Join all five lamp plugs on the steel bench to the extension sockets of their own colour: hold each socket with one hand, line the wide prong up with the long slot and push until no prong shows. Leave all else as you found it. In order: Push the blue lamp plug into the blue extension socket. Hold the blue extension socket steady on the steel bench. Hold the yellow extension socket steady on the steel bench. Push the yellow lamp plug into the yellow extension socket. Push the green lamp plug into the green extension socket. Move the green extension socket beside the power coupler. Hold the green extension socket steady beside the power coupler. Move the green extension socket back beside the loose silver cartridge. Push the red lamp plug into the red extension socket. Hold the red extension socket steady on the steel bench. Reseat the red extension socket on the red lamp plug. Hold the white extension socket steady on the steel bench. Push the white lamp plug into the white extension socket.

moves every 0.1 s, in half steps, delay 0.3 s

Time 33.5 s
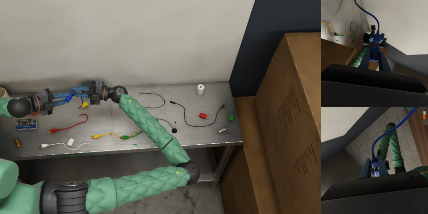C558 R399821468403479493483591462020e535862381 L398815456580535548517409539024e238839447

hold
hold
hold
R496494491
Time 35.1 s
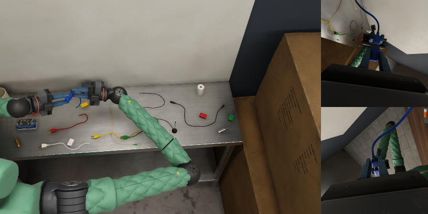C558 R399820466403479493483591462020e536861380 L398815455581535547517409539024e237839446

R499502507
R502504514
R503506516
hold
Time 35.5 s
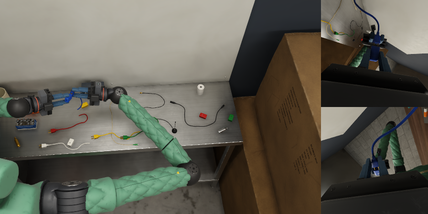C558 R399820466403479493483591462020e536861381 L398815455581535547517409539024e238839446

hold
hold
hold
hold
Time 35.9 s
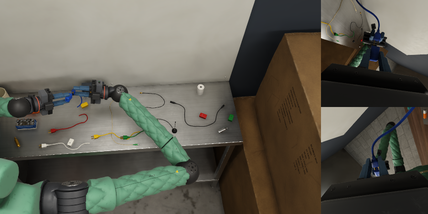C558 R400821470403478492483591462020e535862382 L398815456580535548517409539024e238839447

hold
hold
R499496498499514494500
R501496497497526488500
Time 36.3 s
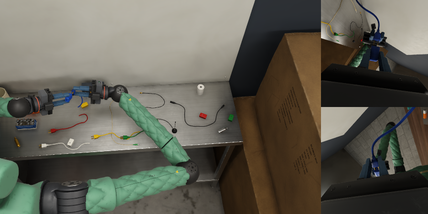C558 R400821469403479492483591462020e535862382 L398815456580535548517409539024e238839447

R504496494497530488500
R504496494497528488500
R501496497499518492500
hold
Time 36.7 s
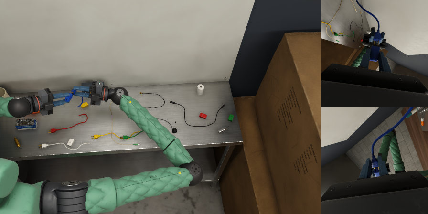C558 R400821469401485507483591463020e540855376 L398815455580535548517409539024e238839447

hold
hold
hold
hold
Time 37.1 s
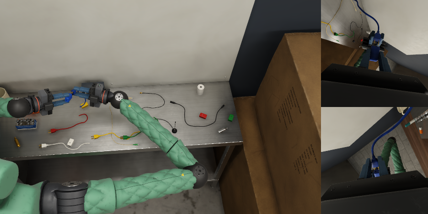C558 R401821470402488515483592463020e542850374 L398815456580535548517409539024e238839447

hold
hold
R498498495
R497496493
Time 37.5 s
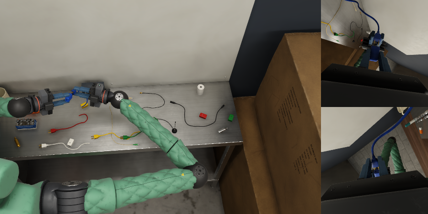C558 R401821469402488515483592463020e543850374 L398815455580535548517409539024e238839447

R496494491
R495494489
R497494488
R496492486
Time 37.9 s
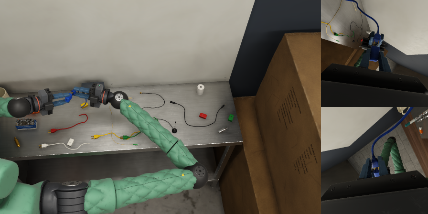C558 R401821469402488515483592463020e543850373 L398815456580535548517409539024e238839447

R493490485
R493490484
hold
R496494491502500499500
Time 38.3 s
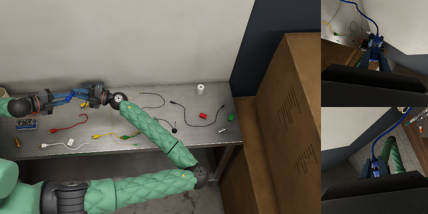C558 R400820466402488515483592463020e543849372 L398815455581535548517409539024e238839447

Re499496507
hold
hold
hold
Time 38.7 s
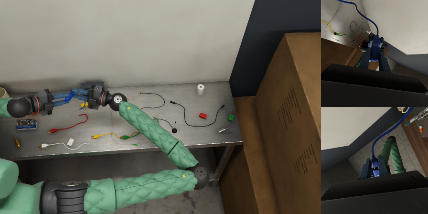C558 R400819465402489516484592464020e544847372 L398815455581535547517409539024e238839447

R495490485
R492486473
R491484469
R488484468501496502500
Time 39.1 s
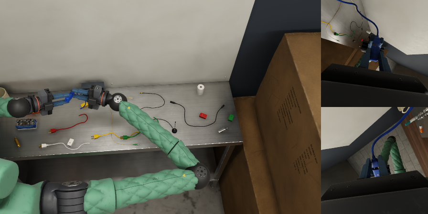C558 R400819465402489516484592464020e544847372 L398815455581535547517409539024e238839447

R489486474501494502500 L500502509501496502500
L501504513
hold
hold
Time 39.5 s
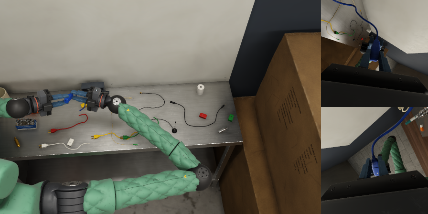C558 R399818462402489518483592464020e546844369 L398814453582535546517409539024e237839446

hold
hold
hold
R495498498
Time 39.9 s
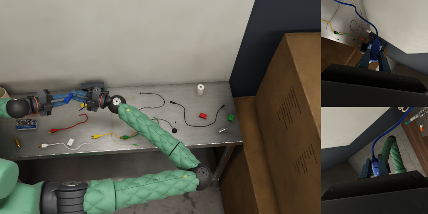C558 R399818462402489517483592464020e546844369 L398814454581535546517409538024e237839446

R498504510
R499504513
R500502511500500500500
R500500504
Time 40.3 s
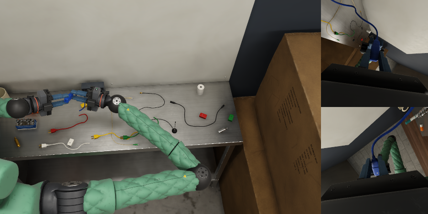C558 R399818462402489516484592464020e545845370 L398814454581535547517409539024e237839446

hold
hold
hold
R499498498500502500526
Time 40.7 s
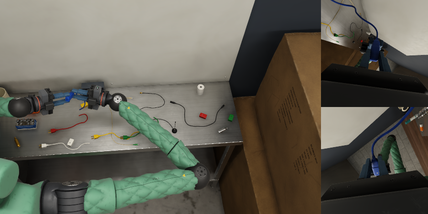C558 R399819464402488515483592463020e544848372 L398815456580536549517409539024e238839447

R498496495
hold
R502496495501502497500
R529502491499500492500
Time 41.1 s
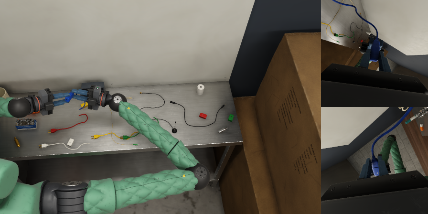C558 R399819464402488515483592463021e544848371 L398815456580536548517409539024e238839447

R558508487497500484500 L495500498501500502500
R571512488494500463500e531412451 L483516505507498510500e482488495
R569516489492498442500e522418471 L467536515515496519500e468480488
R551514492490498434500e506460499 L453558527524494533500e468470488
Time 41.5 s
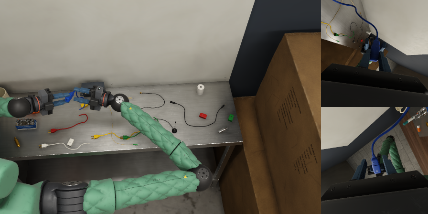C558 R404819463402492516487592463046e546844368 L398815456580536548517409539024e238839447

R531514497489500437500e493504529 L450574535527494547500e481462496
R525512502491502441500e486520552 L452586543529494555500e487456501
R523512503492502442500e479524571 L452598545529496561500e500454504
R517508499491500445500e473524582 L452600543527498567500e508454512
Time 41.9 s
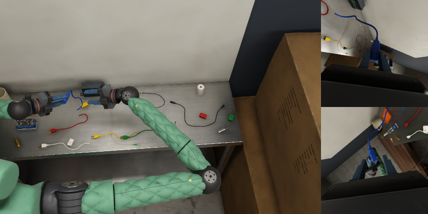C558 R418824461409539514530585457046e551827362 L389828461568545558539411525024e231832444

R512506497492500447500e468520591 L451602542522498569500e521458517
R508504499493500450500 L451608542518500569500e530468519
R504504498493500455500 L451614542516502570500e538474522
R501504497494500461500 L453612536509502564500e541480523
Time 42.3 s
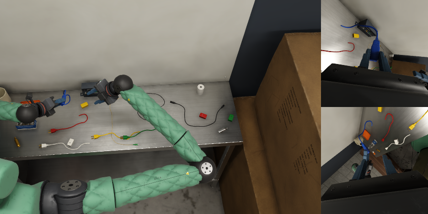C558 R422826462430570511558566452046e548829372 L380848471545558568572432510024e231825445

R501502497495498469500 L457608532506502557500e543490523
R501498497497498479500 L464602527503502547500e541506519
R498498496497500488500 L471590519500502535500e534520513
R498498495499500494500 L476578511499500522500e521524508
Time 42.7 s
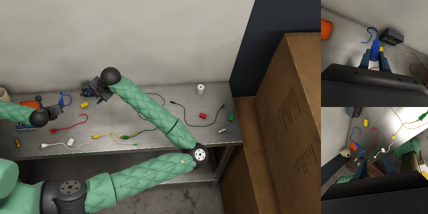C558 R424828463455589508575542449046e541831389 L370873480514566574597475504024e237818449

L482566504499500512500e512528503
R496496495500500500500 L487558499e506534499
L490544498e501532497
L494534496500500500500e502524499
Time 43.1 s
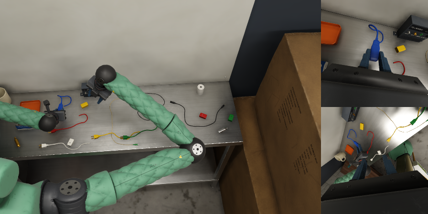C558 R424828463463593506578535449046e538830395 L364895485499567574600499502024e244822452

L498520495500500500515
L499510494
hold
hold
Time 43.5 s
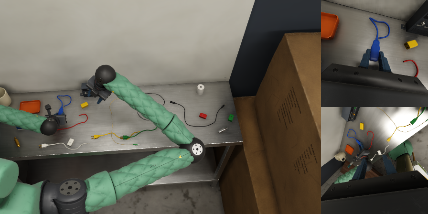C558 R424828463463593506578535448046e538831395 L363903485499567574600499502024e244827452

hold
hold
R496508500499502498500 L503462501498504501500
R493524503497508497500 L511428506495512504507e500450504
R486560508490520493500 L531418515488528508500e501426506
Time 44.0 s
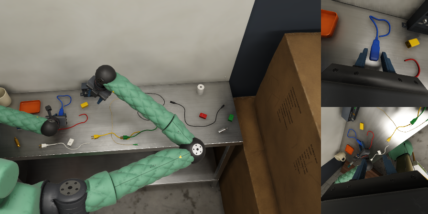C558 R424828462463593506578535448046e538831395 L363904484499567574600499503039e244827452

R481594515485532491500 L548426525481544511500e502418505
R477618521482540488500e488526516 L558444531479556512500e506426504
R476624524481544487500e472548530 L562468531478562510500e512440503
R475630522480546485500 L562486531480566509500e520458506
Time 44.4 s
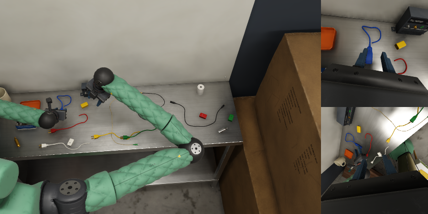C558 R422838464467594505573529438046e537833396 L368891487507572569599503487039e243817452

R474630520482546484500 L560500530483568505500e523472507
R478614519487542486500 L554508528487562501500e524484509
R480600513490536487500 L545516522493552499500e532500512
R485582511493528490500 L535522515495542498500
